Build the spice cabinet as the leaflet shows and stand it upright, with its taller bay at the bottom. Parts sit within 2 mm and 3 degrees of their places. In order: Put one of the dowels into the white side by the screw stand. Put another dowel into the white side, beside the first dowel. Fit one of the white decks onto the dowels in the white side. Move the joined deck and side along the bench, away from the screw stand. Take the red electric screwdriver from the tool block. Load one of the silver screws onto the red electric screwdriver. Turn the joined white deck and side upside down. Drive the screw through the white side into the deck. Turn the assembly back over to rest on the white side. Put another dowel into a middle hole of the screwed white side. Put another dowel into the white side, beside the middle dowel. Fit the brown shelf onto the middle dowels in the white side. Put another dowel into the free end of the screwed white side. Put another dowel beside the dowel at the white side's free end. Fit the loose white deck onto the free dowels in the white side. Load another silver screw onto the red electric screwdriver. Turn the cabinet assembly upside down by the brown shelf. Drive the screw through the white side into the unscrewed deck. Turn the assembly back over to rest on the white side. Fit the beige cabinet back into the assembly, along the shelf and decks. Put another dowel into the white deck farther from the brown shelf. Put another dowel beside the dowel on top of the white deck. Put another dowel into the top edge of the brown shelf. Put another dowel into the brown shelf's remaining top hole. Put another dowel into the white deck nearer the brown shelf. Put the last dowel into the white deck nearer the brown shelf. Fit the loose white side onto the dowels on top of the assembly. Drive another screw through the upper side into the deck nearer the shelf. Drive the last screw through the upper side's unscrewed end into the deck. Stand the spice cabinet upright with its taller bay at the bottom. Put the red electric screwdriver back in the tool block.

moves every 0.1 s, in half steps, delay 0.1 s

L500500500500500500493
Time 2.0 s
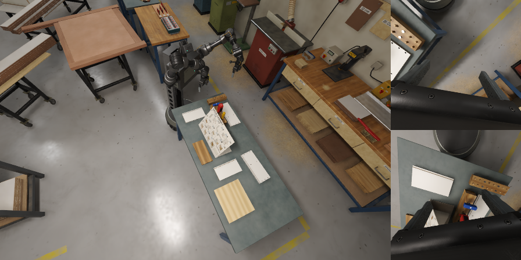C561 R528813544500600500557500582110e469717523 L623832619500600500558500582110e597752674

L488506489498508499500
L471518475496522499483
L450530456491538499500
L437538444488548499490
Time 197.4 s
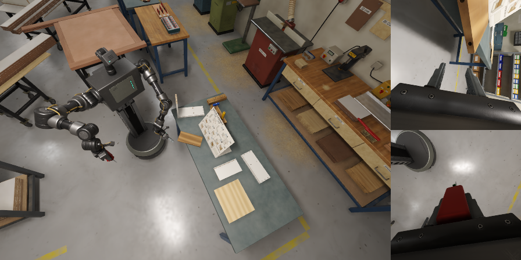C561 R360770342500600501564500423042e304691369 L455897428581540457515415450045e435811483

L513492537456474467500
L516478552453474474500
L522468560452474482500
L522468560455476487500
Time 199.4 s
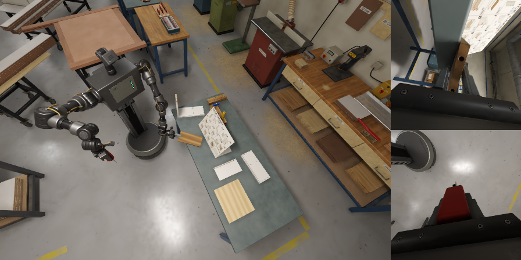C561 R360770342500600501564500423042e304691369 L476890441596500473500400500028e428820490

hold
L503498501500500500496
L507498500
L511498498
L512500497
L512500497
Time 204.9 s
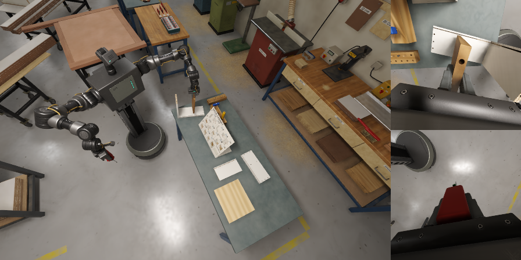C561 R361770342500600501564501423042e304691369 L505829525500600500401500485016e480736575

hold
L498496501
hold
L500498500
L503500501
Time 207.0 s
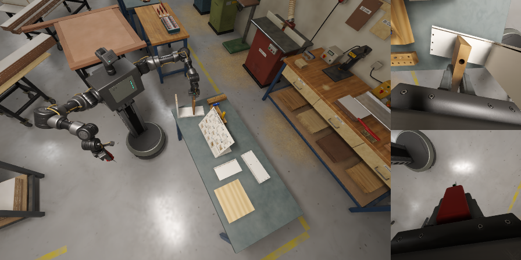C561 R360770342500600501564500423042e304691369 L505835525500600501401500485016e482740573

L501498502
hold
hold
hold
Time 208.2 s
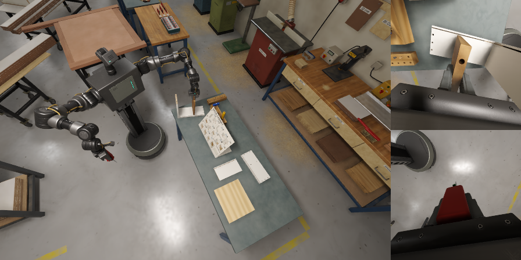C561 R360770342500600501564500423042e304691369 L505836525500600500401500485016e481740574

L498548501
L499558503
L504546499500500500500
L503526501
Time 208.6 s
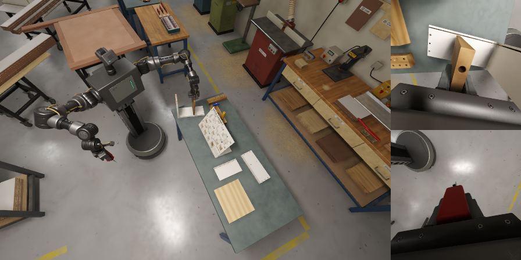C561 R361770342500600501564501423042e304691369 L506844525499600500401499485021e482744572

L498510501
hold
hold
hold
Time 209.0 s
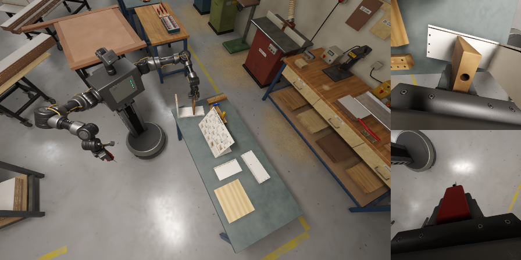C561 R360770342500600501564500423042e304691369 L505845525500600500401500485021e482745572

hold
hold
hold
L497502499
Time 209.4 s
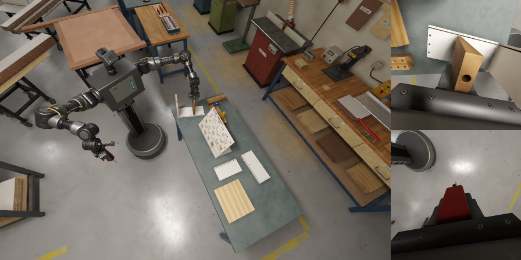C561 R360770342500600501564500423042e304691369 L505846525500600500401500485021e482745572

L497508499
L500514500
L501516502
L501518502
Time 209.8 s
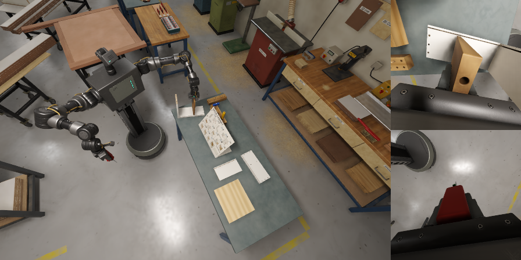C561 R360770342500600501564500423042e304691369 L505847524500600500401500485021e483745571

L501524502
L501528502
L501532502
L501534502
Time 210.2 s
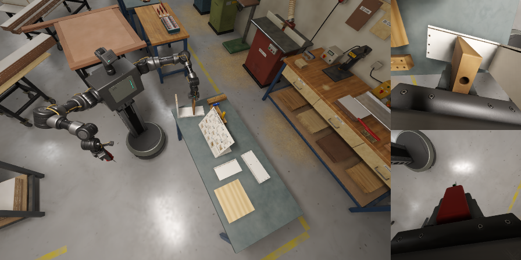C561 R359770342501600501564500423042e304691369 L505847524500600500401500485021e483746571

L502536503
hold
L502538503
hold
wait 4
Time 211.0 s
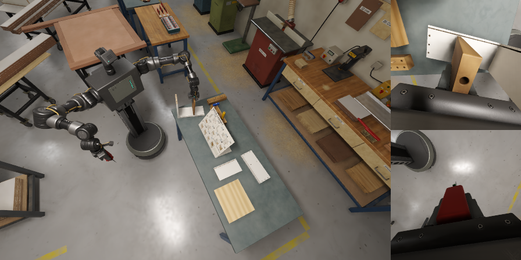C561 R359770342501600501564500423042e304691369 L505847524500600500401500485021e483746571

R510498500 L507506500
L507506500
hold
hold
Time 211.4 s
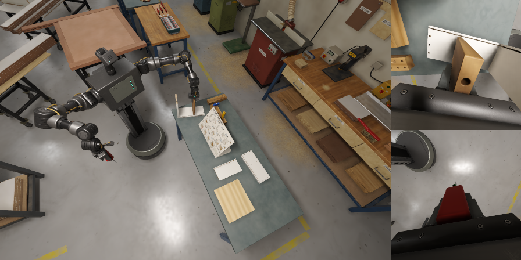C561 R360770342500600501564500423042e304691369 L506847524500600500401500485021e483746571

hold
hold
L501482502500500500512e497498509
L501454502500500500514e493492522
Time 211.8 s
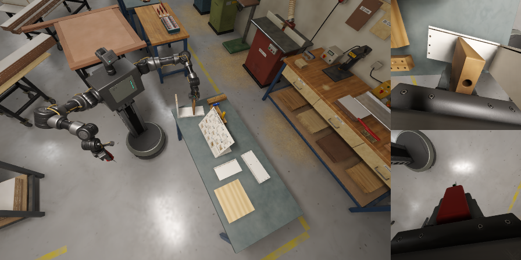C561 R360770342500600501564500423042e304691369 L506847524500600500401500485021e483746571

L501430502
L498422501
L497416499
L497418499
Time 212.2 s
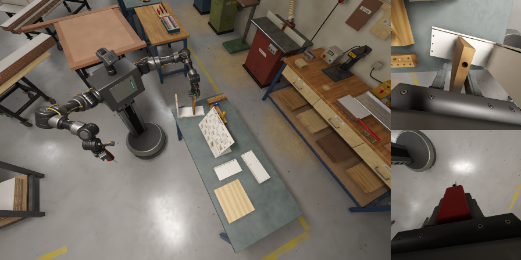C561 R360770342500600501564500423042e304691369 L506831524500600500401500485035e481741576

L500432500e495466503
L501454502e496466501
L501476502e498476497
hold
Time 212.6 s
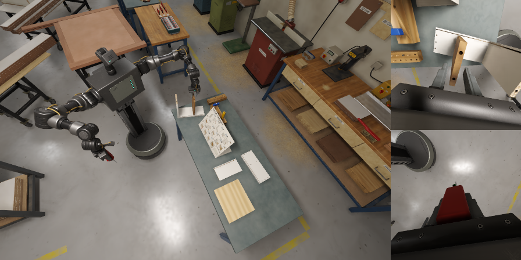C561 R360770342500600501564501423042e304691369 L506821524500600500401500485035e480735576

hold
hold
B501500500
B508500503
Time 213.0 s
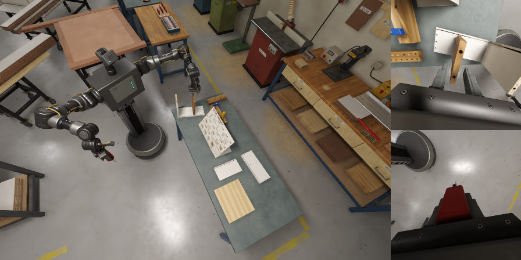C561 R360770342500600501564500423042e304691369 L506821524500600500401500485035e480735576

B522500509
B539501516
B551501521
R518506491 L513510494 B558501523
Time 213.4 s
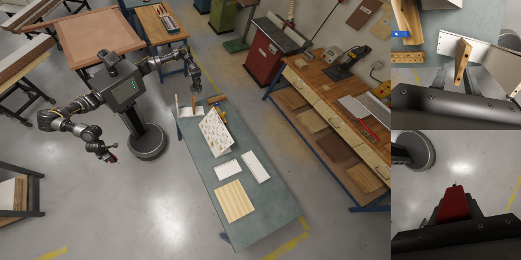C561 R375769334501600500567500426042e319691359 L514820522501600500402501481035e487735572

B560501523
B556501522
B545501518
R488492507 L491494505 B532501512
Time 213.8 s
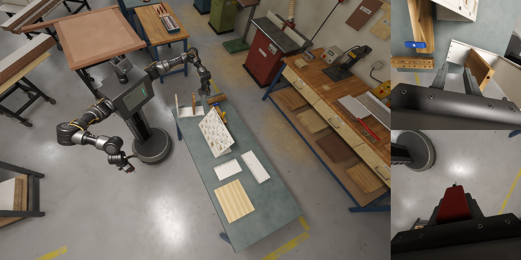C561 R405771321499600501571501430042e346691343 L533821517500600500403500476035e501735566

B516501506
hold
hold
hold
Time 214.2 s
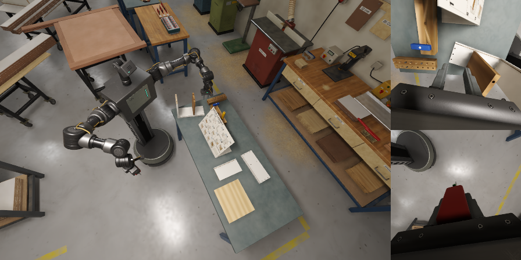C561 R409770319500600501572501431042e351691341 L535821517500600500403500474035e503735566

hold
hold
hold
hold
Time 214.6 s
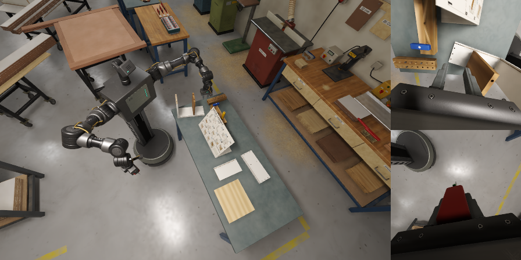C561 R409770319500600501572501430042e350691341 L535821516500600500403500475035e503735565

hold
hold
hold
L503494505498486501500
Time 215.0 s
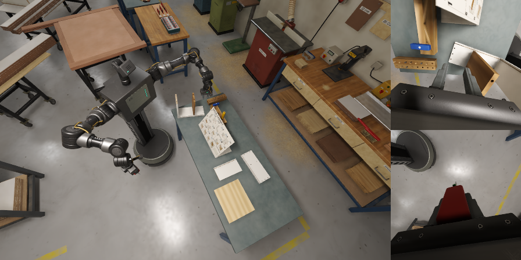C561 R408770320500600501572500430042e350691341 L534820517500600500403500475035e503735565

L508488511495470503500
L511480517493454504500
L511476521492446506500
L511474521492440506500
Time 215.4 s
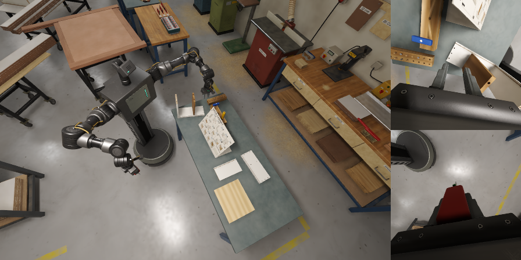C561 R409770319500600501572501430042e350691341 L536817519498600496414496450035e501736569

L512476523492440506500
L514482522492440506500
L513488520492442506500
L514494522492442506500
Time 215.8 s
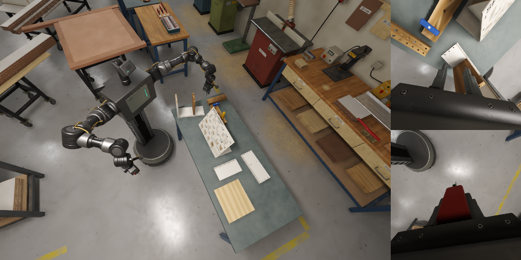C561 R409770319500600501572500430042e350691341 L539813523497599489441489420035e499737573

L512496523495442507500
L512502523495442507500
L513508520495442507497e489504517
L515512519493442508500
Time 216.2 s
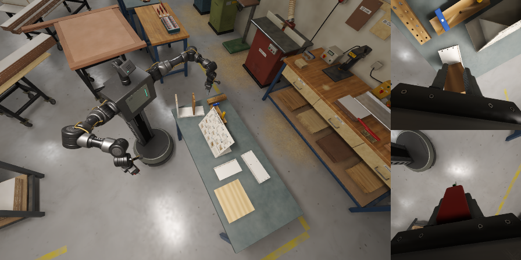C561 R409770320500600501572500430042e350691341 L542814528497599483478483404035e497739576

L516514521493442508495
L514518522494440510500
L514518522495442507500
L514520522495442507500
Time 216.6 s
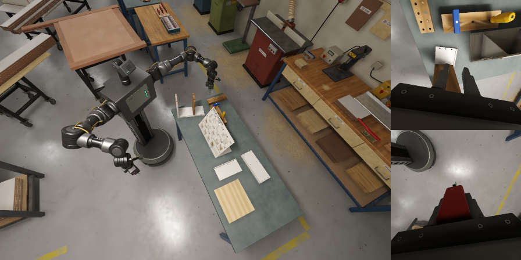C561 R409770320500600501572500430042e350691341 L545817532499598478523479405030e495741579

L513522525496442509495
L514524522494440510500
L514526522494442510500
L515530524494442510500
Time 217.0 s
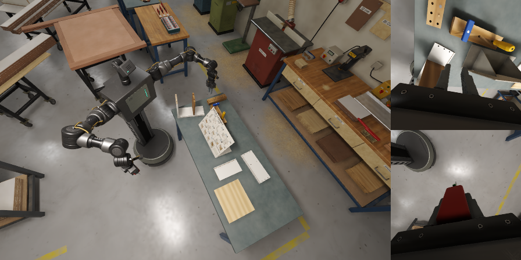C561 R409770319500600501572500430042e350691341 L548822537502597474560478423025e493744582

L515530524494442510496
L515532524495442507500
L515534524495442507497
L514538522494442510500
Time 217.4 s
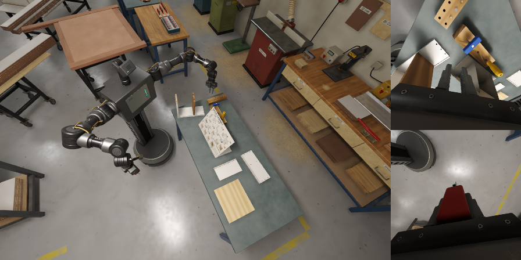C561 R409770320500600501572500430042e350691341 L551828541506596473584480450018e492747584

L516540521494442510500
L517542523493442508500
L518546525493440508500
L516550525493440508500
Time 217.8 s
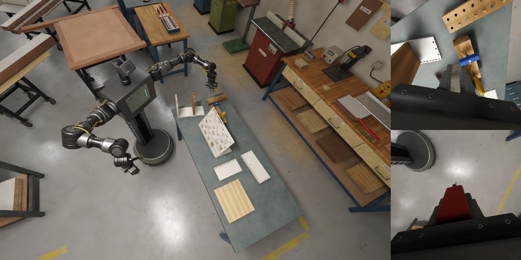C561 R409770319500600501572500430042e350691341 L554837545511595472598485488018e491750584

L513556525493442508500
L514564526492442506500e504510498
L516570525492442506500e509516491
L518572525492442506500
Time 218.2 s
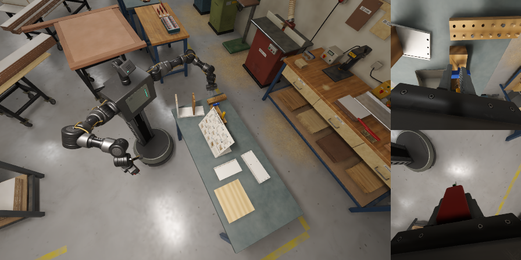C561 R409770320500600501572500430042e350691341 L557849550517595472596491528018e492753583

L516580525492440506500
L516578525492444506500
L514574522491448505500
L511556517493460504500
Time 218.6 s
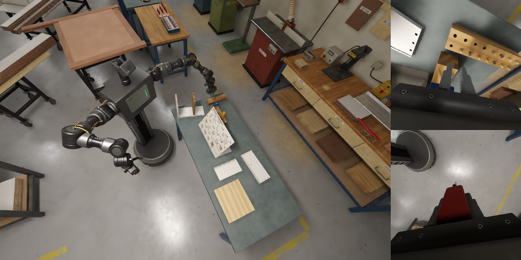C561 R409770320500600501572500430042e350691341 L560864554522594475578498562018e495760579

L508540514496470502500
L504522507498484501500
hold
hold
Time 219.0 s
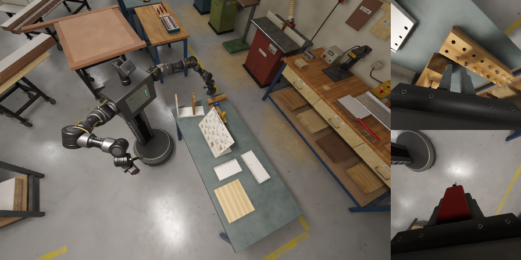C561 R409770320500600501572500430042e350691341 L561870556524594476569500572018e495763577

hold
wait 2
L501498502
hold
hold
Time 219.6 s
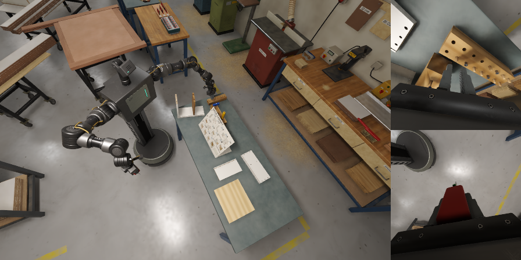C561 R409770320500600501572500430042e350691341 L561870556525594476569500572018e495763577

hold
L501514497
L503528496
L502534495
L499530498
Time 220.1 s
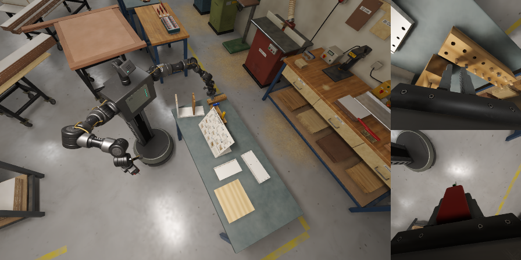C561 R409770320500600501572500430042e350691341 L562874556525594476569500572018e497766575

L500526500
L498524501
hold
L498506501
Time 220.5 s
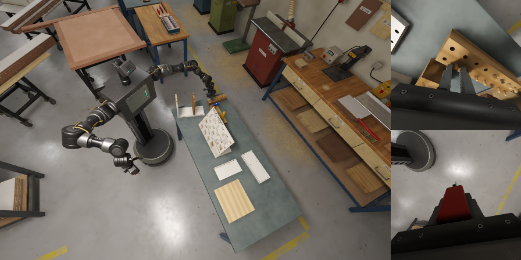C561 R409770320500600501572500430042e350691341 L562879555524594476569500572018e497769573

hold
L500500500500500500482
hold
hold
hold
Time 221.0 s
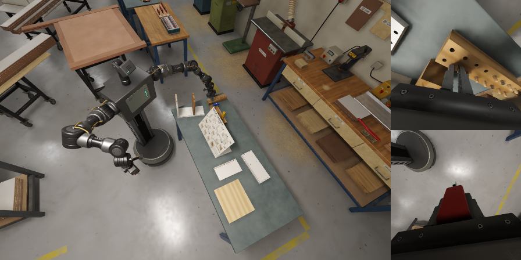C561 R409770320500600501572500430042e350691341 L562879555525594476569500572006e497769573

hold
hold
L500474500
L499446503502502499500
L495424507505510497500
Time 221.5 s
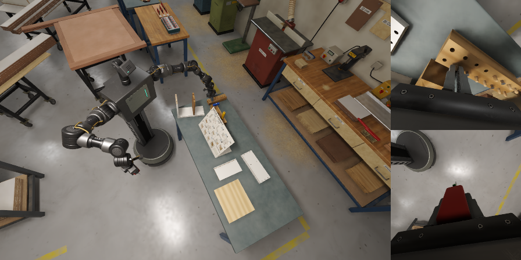C561 R409770320500600501572501430042e350691341 L562874555525594476570500572006e496766575

L491420512510524497500e482444535
L487408518515538494500e478442539
L484398520519550492500
L473392510521556493500
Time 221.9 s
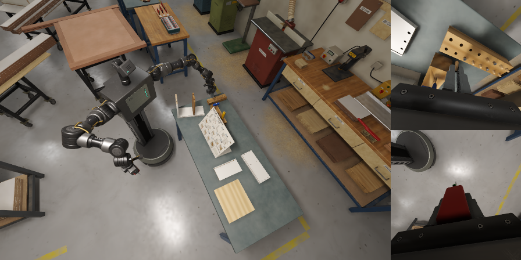C561 R409770319500600501572500430042e350691341 L560856558524595480584490554006e491755584

L465394489519558497500
L456406451512552505500
L447422419502544512500
L443446390494534514500
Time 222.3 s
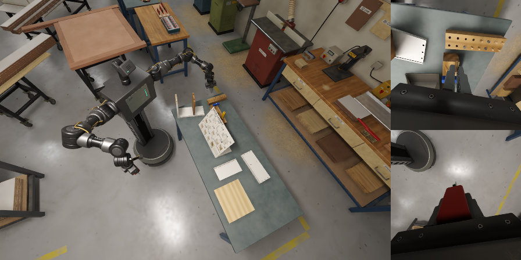C561 R408770320500600501572500430042e350691341 L551837551516597480597488521006e487750588

L443474381488524516500
L446520386486520517500
L450562402487520514500
L460600426489518508500e531518461
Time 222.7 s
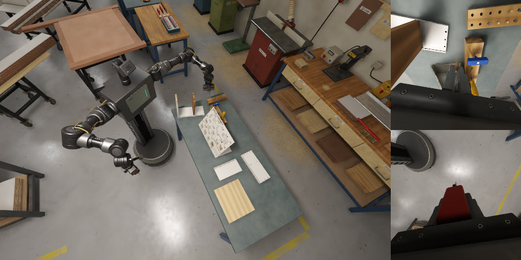C561 R408770319500600501572500430042e350691341 L542837531504596472600498507006e492750583

L472620452490516503500e530526459
L479628466494514501500
L480626472496514500500
L484608479497510499500
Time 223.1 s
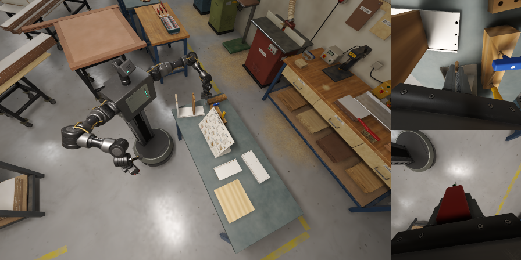C561 R409770320500600501572500430042e350691341 L536860521498595468600501496006e499757574

L488588486497506499500
L494566494
L497552499
L499532503
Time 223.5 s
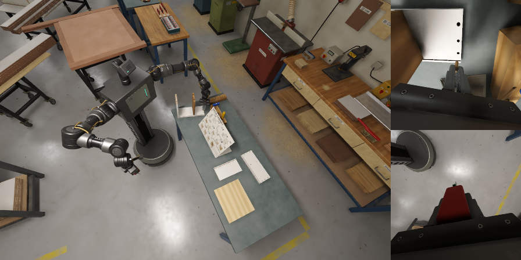C561 R409770319500600501572500430042e350691341 L534877519497594466600500492006e501765568

hold
hold
hold
L500502500
L502506499
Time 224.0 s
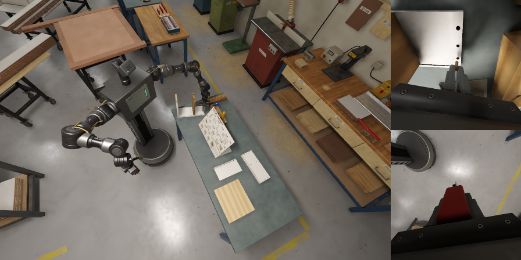C561 R409770319500600501572500430042e350691341 L534879519497594466600500492006e501766567

L502510499
L502510499
L501512502
L501512502
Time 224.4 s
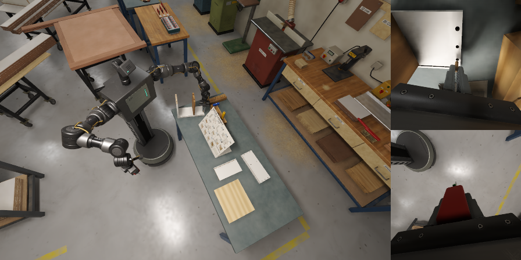C561 R409770320500600501572500430042e350691341 L535881519497594466600500492006e502768566

L498512501
L500512500
L500510500
L500508500
